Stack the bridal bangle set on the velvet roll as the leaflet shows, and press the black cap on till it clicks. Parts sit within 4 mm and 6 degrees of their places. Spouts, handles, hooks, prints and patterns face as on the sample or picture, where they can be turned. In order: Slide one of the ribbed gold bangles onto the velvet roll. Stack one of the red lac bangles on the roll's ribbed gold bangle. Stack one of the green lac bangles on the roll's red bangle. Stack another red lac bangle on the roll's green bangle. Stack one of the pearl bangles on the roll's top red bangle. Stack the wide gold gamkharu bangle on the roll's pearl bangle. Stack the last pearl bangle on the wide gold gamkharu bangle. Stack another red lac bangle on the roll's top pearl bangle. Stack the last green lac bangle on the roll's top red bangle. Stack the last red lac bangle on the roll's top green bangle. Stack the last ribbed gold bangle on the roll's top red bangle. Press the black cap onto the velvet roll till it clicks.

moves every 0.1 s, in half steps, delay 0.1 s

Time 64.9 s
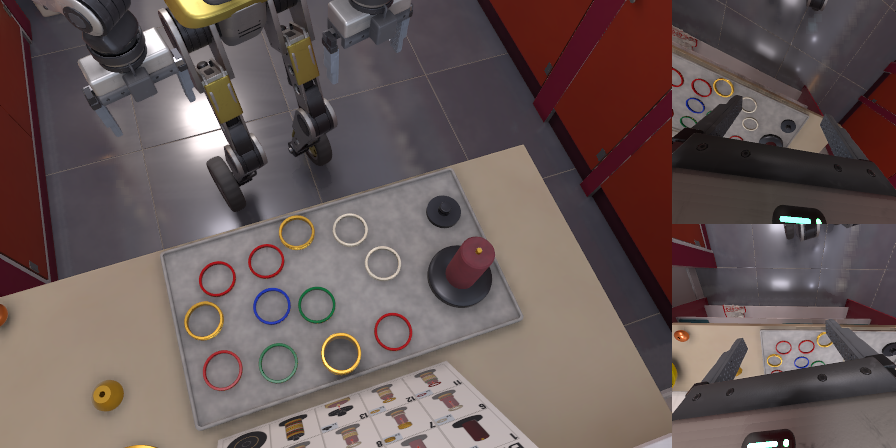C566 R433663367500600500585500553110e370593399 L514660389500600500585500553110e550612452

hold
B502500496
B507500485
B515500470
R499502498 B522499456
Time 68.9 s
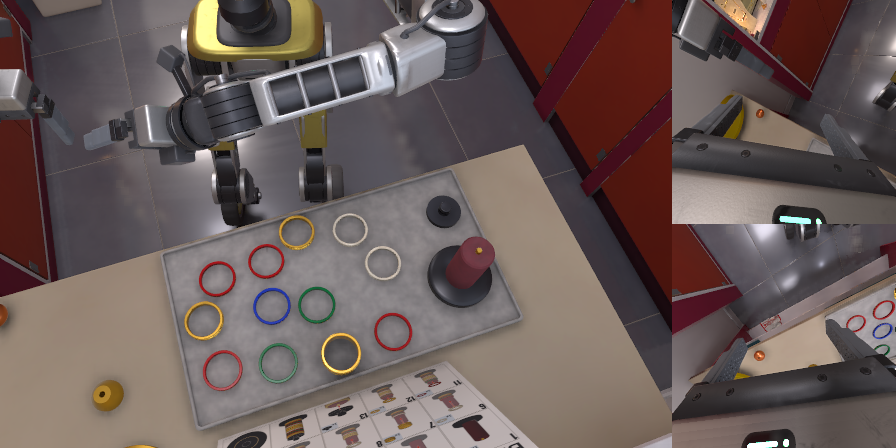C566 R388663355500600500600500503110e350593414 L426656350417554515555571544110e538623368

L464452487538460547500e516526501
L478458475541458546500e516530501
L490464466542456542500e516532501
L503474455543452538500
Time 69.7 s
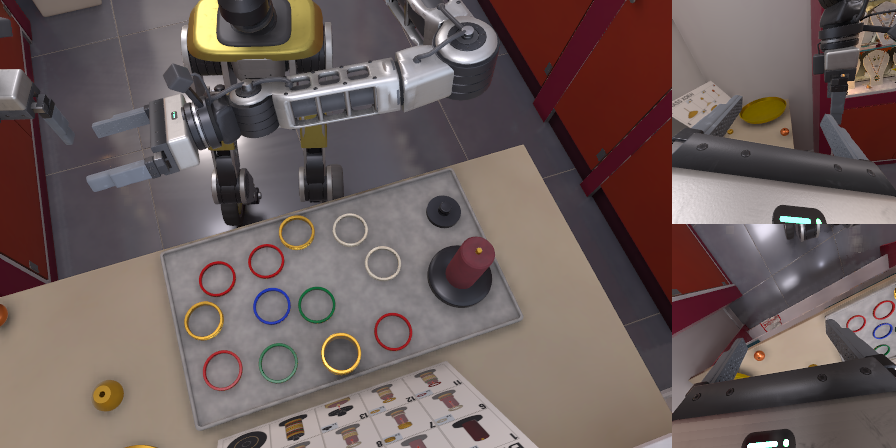C566 R388663355500600500600500503110e350593414 L423645335406504465468532589110e545634368

Re501492498 L561548451545446516500e515528507
L568564460545446509500e513526506
L574574470544446505500e513522506
L579578482542448500500e515518507
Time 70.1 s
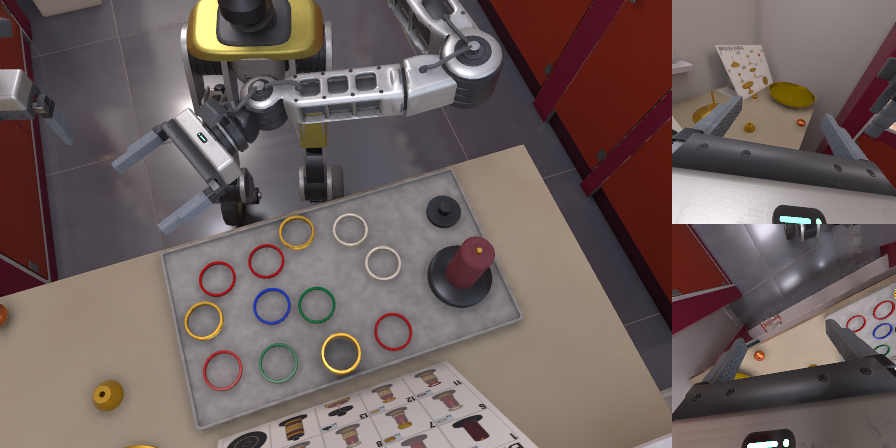C566 R388663355500600500600500503110e350592414 L437656325427514433433499574110e548640370

L581580495539452495500e510520507
L582580506538454493500
L581578514534456491500
L579574524531460488500
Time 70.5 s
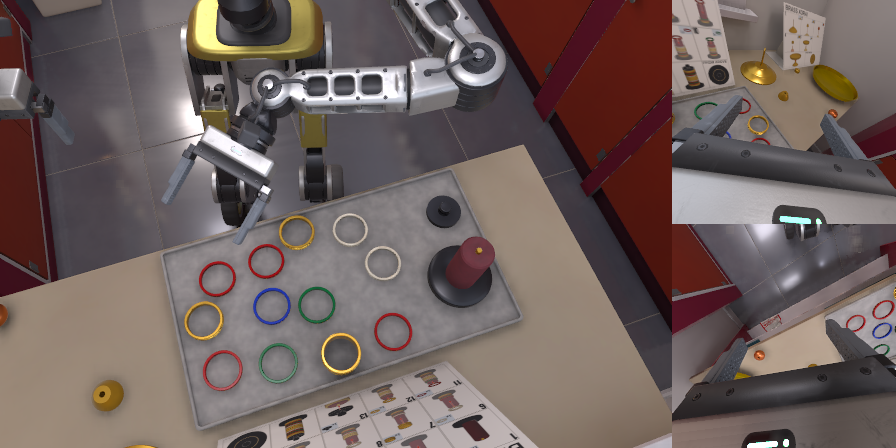C566 R388663355500600500600500504110e350592414 L455674325454538419411484543110e551645371

L577566529529464486500
L573558535527468485500e508516507
L567548535524472484500e507518506
L559540534519476485500
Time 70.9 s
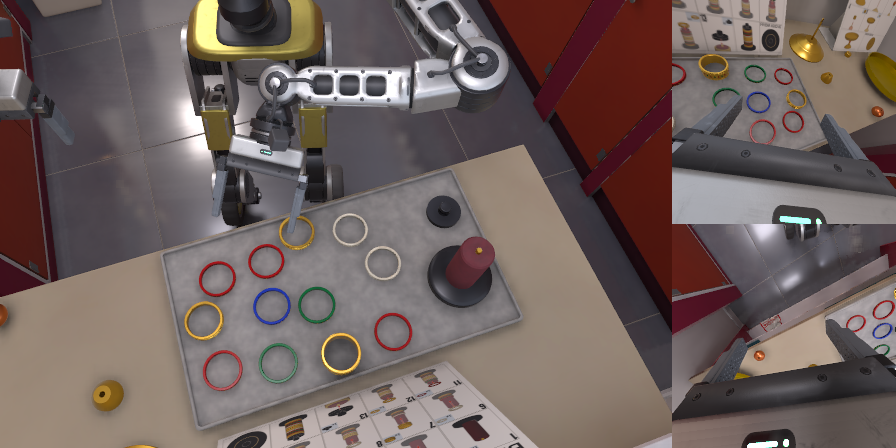C566 R388663355500600500600500503110e350593414 L471687332480558421402487515110e553648373

L551532532517478486500
L545528530514482488500
L536520526512486489500
L527514521509490492500
